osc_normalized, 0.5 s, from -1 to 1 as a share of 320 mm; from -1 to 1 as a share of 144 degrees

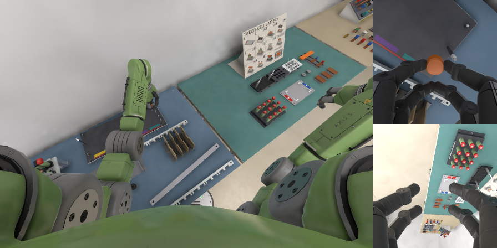R 395 -522 383, 35 -36 -86, 71 71 0, 40, tips 18 -28 147, 18 28 147, -18 28 147, -18 -28 147. L 568 187 141, 0 1 -100, 91 -41 0, 18, tips 18 17 146, 18 -17 146, -18 -4 145, -18 5 145. Base. Head 0 62. Camera 97 -2 816, 47 0 -88, 0 -100 0

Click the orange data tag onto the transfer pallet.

[0.000, -0.001, -0.001, 0.000, 0.000, 0.000, 0.36, 0.000, 0.000, 0.000, 0.000, 0.000, 0.000, 0.000, 0.000, 0.000, 0.000, 0.000, 0.000, 0.014, -0.091, -0.003, -0.001, 0.000, 0.056, 0.94, 0.000, 0.000, 0.000, 0.000, 0.000, 0.000, 0.000, 0.000, 0.000, 0.000, 0.000, 0.000, 0.000, 0.000, 0.000, 0.000, 0.000]
